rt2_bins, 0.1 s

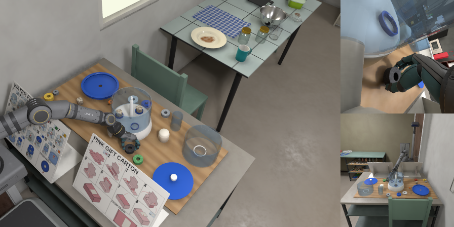R 604 -287 33, -17 -18 -97, 70 -71 1, 44, tips 12 9 105, 20 65 106, 5 66 105. Base. Camera -43 -874 1317, 57 34 -75, 62 -78 11

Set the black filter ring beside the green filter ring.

0 128 128 128 128 128 128 164 128 128 128 128 128 128 128 128 128 128 128 128
